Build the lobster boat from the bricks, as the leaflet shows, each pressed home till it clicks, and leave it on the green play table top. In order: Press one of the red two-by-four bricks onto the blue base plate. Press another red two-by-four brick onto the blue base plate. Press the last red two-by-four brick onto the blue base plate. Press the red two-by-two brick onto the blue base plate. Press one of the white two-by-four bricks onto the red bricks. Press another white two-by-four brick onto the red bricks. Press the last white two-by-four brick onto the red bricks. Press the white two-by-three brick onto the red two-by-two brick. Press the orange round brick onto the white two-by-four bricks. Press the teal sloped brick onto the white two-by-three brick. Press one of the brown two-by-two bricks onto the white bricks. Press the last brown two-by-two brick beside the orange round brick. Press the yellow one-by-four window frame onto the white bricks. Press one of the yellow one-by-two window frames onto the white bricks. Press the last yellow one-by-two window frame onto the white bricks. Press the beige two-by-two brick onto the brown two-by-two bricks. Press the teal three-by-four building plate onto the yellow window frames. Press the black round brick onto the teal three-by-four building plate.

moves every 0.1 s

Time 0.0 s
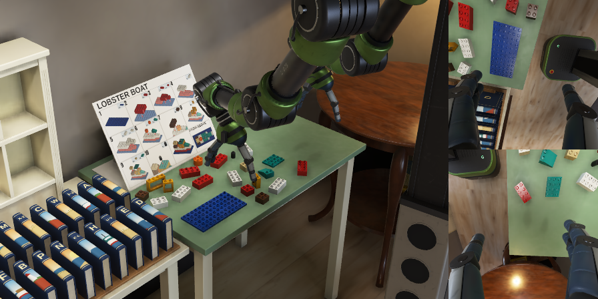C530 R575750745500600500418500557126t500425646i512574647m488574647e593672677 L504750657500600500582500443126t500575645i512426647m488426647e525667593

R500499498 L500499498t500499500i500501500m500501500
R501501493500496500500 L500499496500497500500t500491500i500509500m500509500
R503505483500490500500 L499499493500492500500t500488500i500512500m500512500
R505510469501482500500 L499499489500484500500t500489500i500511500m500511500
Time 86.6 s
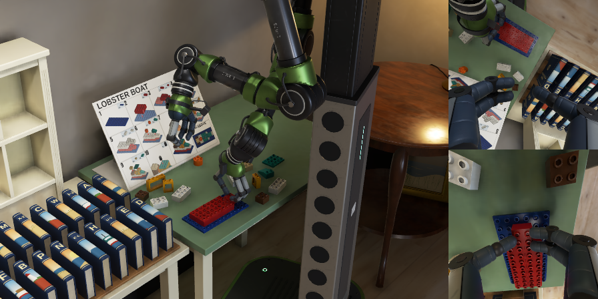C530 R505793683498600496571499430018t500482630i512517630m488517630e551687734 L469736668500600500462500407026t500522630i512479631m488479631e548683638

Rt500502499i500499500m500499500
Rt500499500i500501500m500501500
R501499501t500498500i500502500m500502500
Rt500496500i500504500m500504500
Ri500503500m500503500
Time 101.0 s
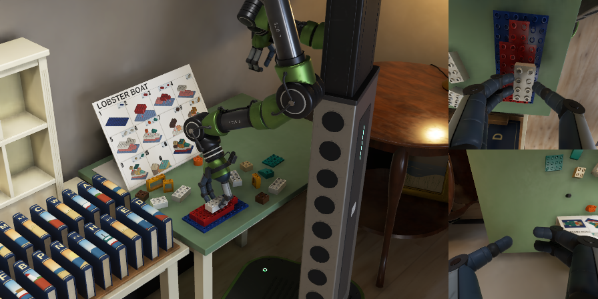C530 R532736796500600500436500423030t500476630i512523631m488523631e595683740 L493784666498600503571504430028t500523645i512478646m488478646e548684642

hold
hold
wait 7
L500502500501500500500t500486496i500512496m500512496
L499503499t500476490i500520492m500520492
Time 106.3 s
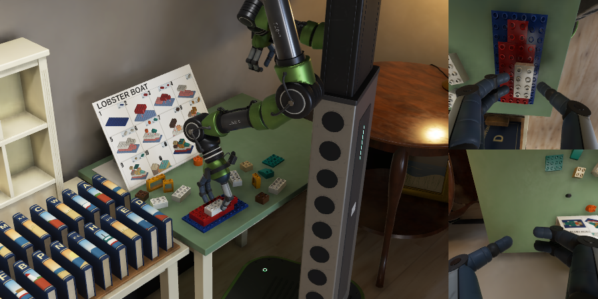C530 R532736796500600500436500423030t500476630i512523631m488523631e595683740 L494784666498600503570504428047t500533645i512469646m488468646e547684642

L517478517499515500500t500515500i500485500m500485500
L526486525499523500500i500489500m500489500
L533493530499528499500
L539497533499532499500
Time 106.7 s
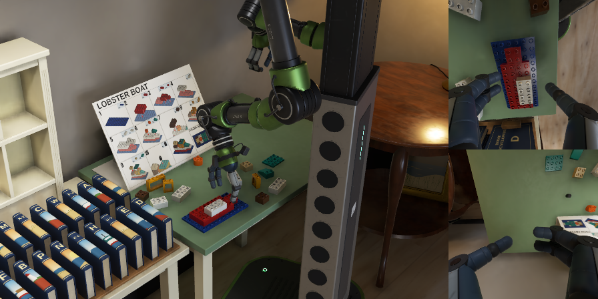C530 R532736796500600500436500423030t500476630i512523631m488523631e595683740 L501779674499600502551502414073t500546645i512456647m488456647e543683630

L543499534499534499500
R500500500 L546499536500535499500
L549499537500536498500
L550499538501536498500
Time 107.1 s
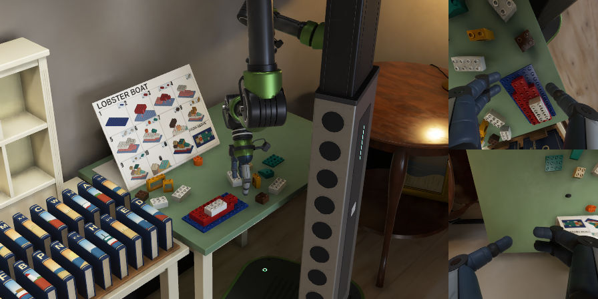C530 R531736796500600500436500423030t500476630i512523631m488523631e595683740 L515779685499600501517501401073t500546645i512456647m488455647e524684624

L551500537503537498500
L551503537503537498500
L551506536503537499500
L549509535501535500500
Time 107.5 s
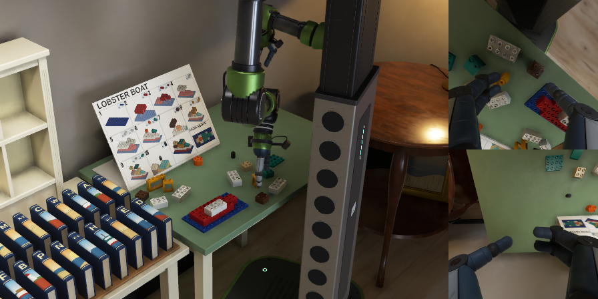C530 R532736796500600500436500423030t500476630i512523631m488523631e595683740 L530780696501600504478504403073t500546645i512456647m488455647e512687634

L546512532498532501500
L537516526497525501500
L527519519497518501500
L516517511498511501500
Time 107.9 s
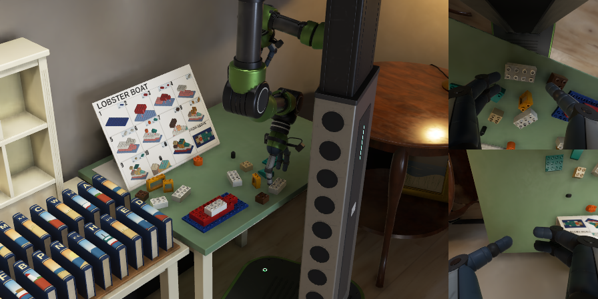C530 R532736796500600500436500423030t500476630i512523631m488523631e595683740 L541785704500600501453501412074t500546645i512456647m488455646e513690650

L508511505
L503506501
hold
hold
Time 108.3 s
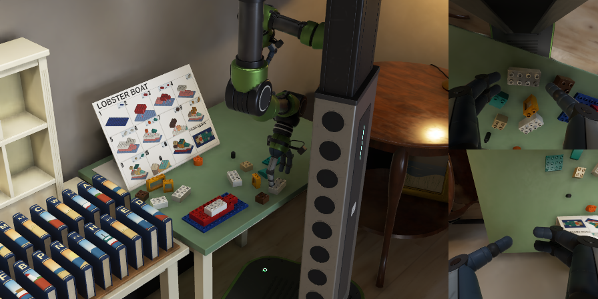C530 R532736796500600500436500423030t500476630i512523631m488523631e595683740 L542787705499600500450500414074t500546645i512456647m488455646e515690653

hold
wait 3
L499505499
L499510499499500499500
L499515500
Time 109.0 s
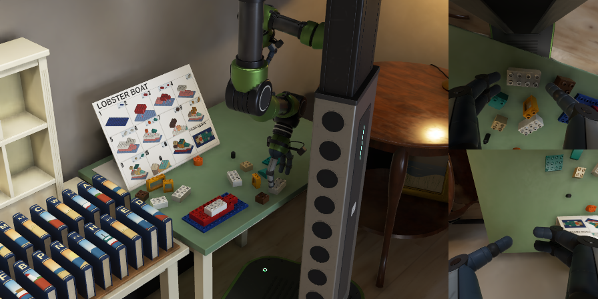C530 R532736796500600500436500423030t500476630i512523631m488523631e595683740 L542788705500600500450500414074t500546645i512456647m488455646e515690654

L500517500
L500515500
L500511500
hold
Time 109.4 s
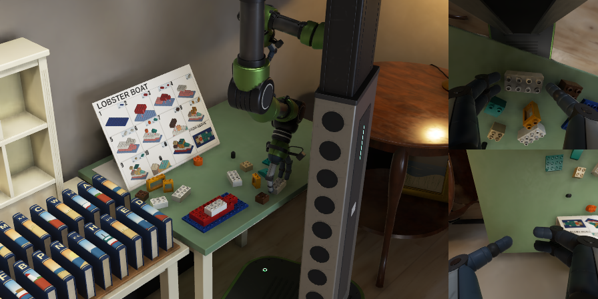C530 R532736796500600500436500423030t500476630i512523631m488523631e595683740 L542793705500600499450500414074t500546645i512456647m488455646e517691657

hold
hold
Lt500495500i500504500m500504500
Li500505500m500505500
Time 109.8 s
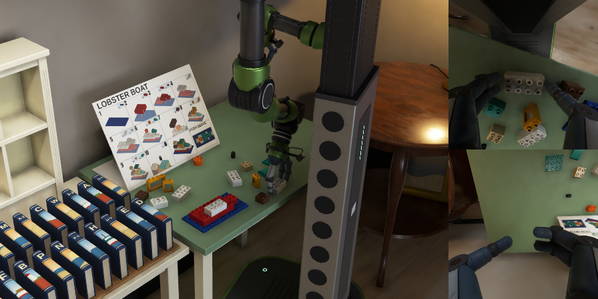C530 R532736796500600500436500423030t500476630i512523631m488523631e595683740 L542794705500600499450500414072t500545645i512456647m488456647e517691657

Lt500495500i500505500m500505500
Lt500495500i500505500m500505500
Lt500495500i500505500m500505500
Lt500495500i500505500m500505500
Lt500498500i500501500m500501500
Lt500495500i500503500m500503500
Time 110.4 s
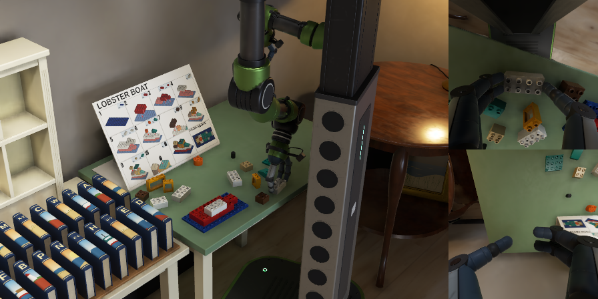C530 R532736796500600500436500423030t500476630i512523631m488523631e595683740 L542794705500600499450500414061t500539645i512462647m488462647e517691657

Lt500491499i500506499m500506499
Li500507499m500507499
Lt500490499i500508499m500508499
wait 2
L499489498501501500500
L495477497
L485466492502503499500
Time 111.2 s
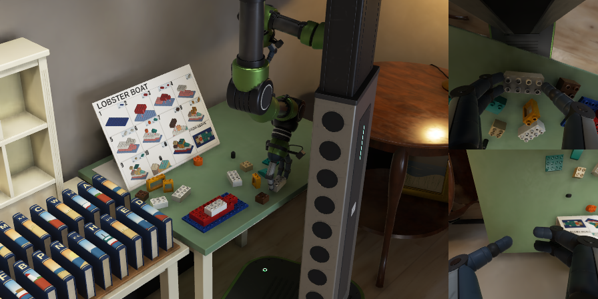C530 R532736796500600500436500423030t500476630i512523631m488523631e595683740 L541790705501600500449500414059t500538645i512462647m488462646e516690655

L473461486502504499500
L459463477502506499500
L449469470501507499500
L442477464500508500500
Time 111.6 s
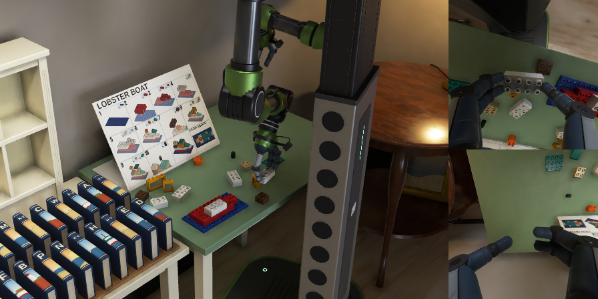C530 R532736796500600500436500423030t500476630i512523631m488523631e595683740 L529779698503600502444503417059t500538645i512462647m488462646e511689640

L439485461499507501500
L437491459498507501500
L436495459499507501500
L436497459499507501500
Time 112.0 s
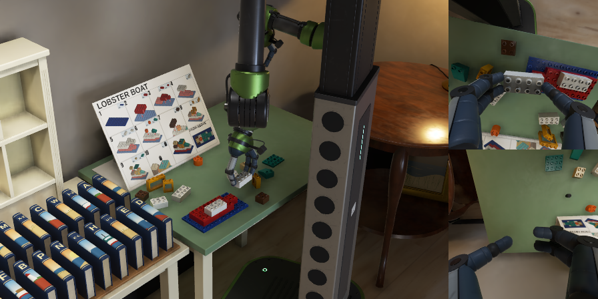C530 R531736796500600500436500423030t500476630i512523631m488523631e595683740 L510776686503600501438502422059t500538645i512462647m488462646e514684624

L438497460500508502500
L442499463501508502500
L448501466501507503500
L459507473501506503500
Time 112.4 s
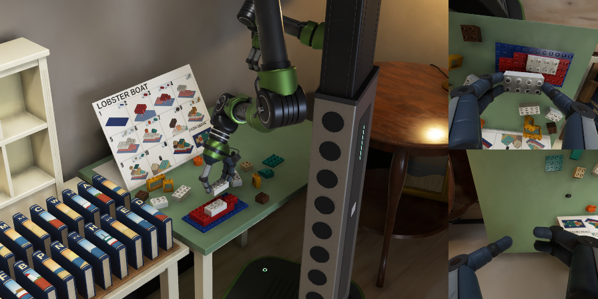C530 R532736796500600500436500423030t500476630i512523631m488523631e595683740 L493776676503600502432503426059t500538645i512462647m488462646e534680618

L471513480
L483513489500503502500
L491510495
hold
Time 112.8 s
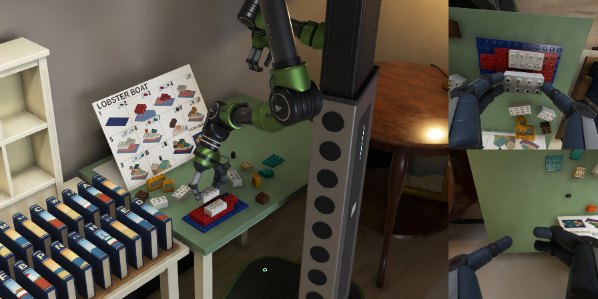C530 R532736796500600500436500423030t500476630i512523631m488523631e595683740 L487779672502600502430502429059t500538645i512462647m488462646e543680623

hold
hold
hold
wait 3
L500502500499500500500t500488498i500510499m500510499
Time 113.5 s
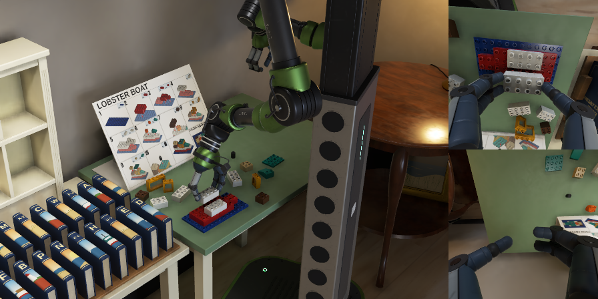C530 R532736796500600500436500423030t500476630i512523631m488523631e595683740 L487780672501600502430502429059t500538645i512462647m488462646e543680623

L500504501498500501500t500477495i500518497m500518497
L500509501t500467489i500527494m500527494
L500513501
L501514500t500467489i500528493m500528493
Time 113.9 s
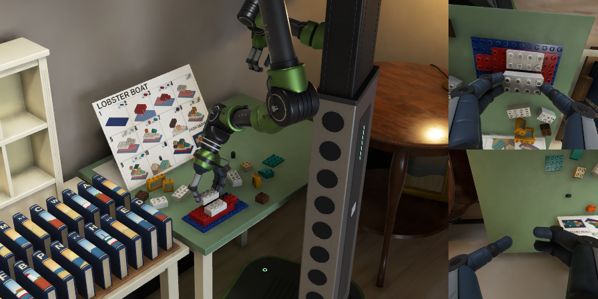C530 R532736796500600500436500423030t500476630i512523631m488523631e595683740 L487782672500600500430500429057t500536645i512462647m488462646e541681624

L502513499t500468490
L501509499
L501506499
hold
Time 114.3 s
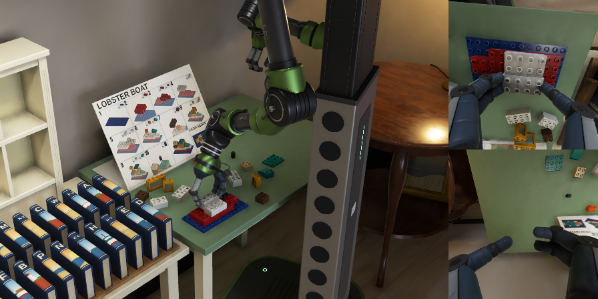C530 R532736796500600500436500423030t500476630i512523631m488523631e595683740 L487785672500600500430500429057t500536645i512462646m488462646e540682625

hold
hold
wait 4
L500501500500499499500
L500502499
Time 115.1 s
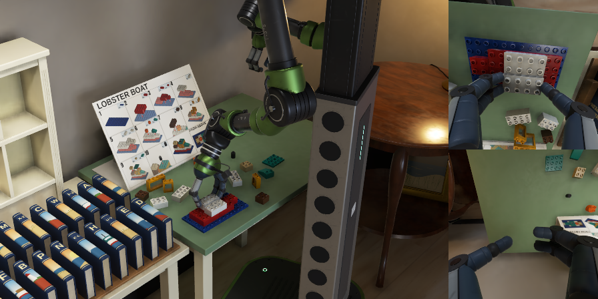C530 R532736796500600500436500423030t500476630i512523631m488523631e595683740 L487786672501600500430500428057t500536645i512462646m488462646e540682625

L500503499
L500503499
L500505500
L501507500
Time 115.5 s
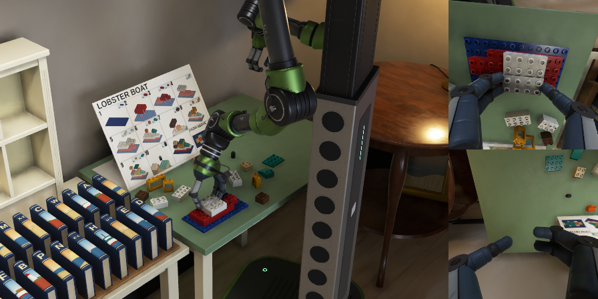C530 R532736796500600500436500423030t500476630i512523631m488523631e595683740 L487787671501600500431501428057t500536645i512462646m488462646e540682626

L501511499
L501515499
hold
L501512499
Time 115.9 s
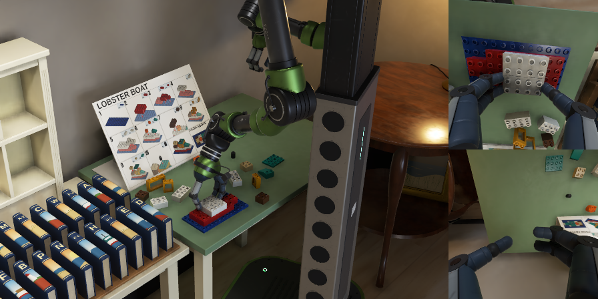C530 R532736796500600500436500423030t500476630i512523631m488523631e595683740 L487788672501600500430501428057t500537644i512463646m488463646e539682627

hold
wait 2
L500503499
L500496499t500474494i500520497m500520497
L499495499t500491499i500507500m500507500
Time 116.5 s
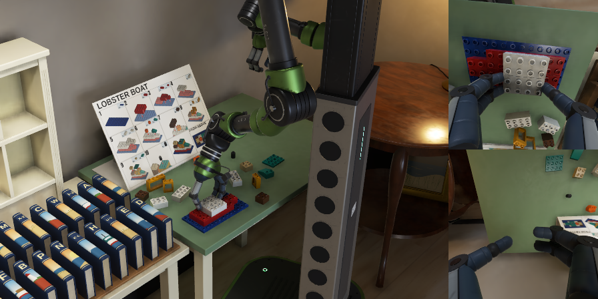C530 R532736796500600500436500423030t500476630i512523631m488523631e595683740 L487788672501600500430501428057t500537644i512463646m488463646e540683626

Lt500501500i500499500m500499500
Lt500502500i500499500m500499500
Lt500503500i500498500m500498500
Lt500503500i500497500m500497500
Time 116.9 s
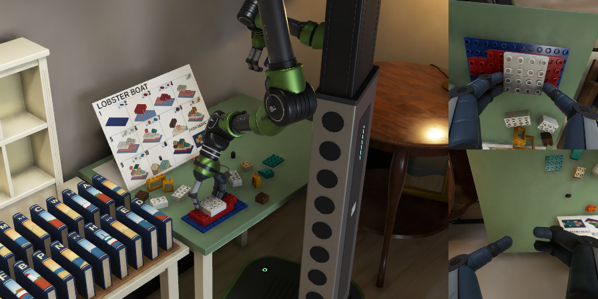C530 R532736796500600500436500423030t500476630i512523631m488523631e595683740 L487787671501600500431501428063t500540645i512461646m488461646e540682626

Lt500507500i500493500m500493500
Li500494500m500494500
Lt500504501
hold
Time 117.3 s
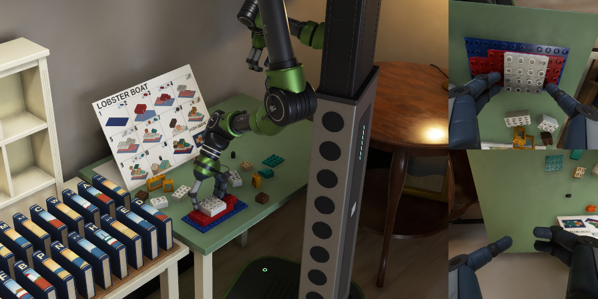C530 R532736796500600500436500423030t500476630i512523631m488523631e595683740 L487787671501600500431501428075t500547645i512455646m488455646e540682626

hold
hold
L500489501
L498480502500499500500t500499500i500501500m500501500
L494476506500498500500
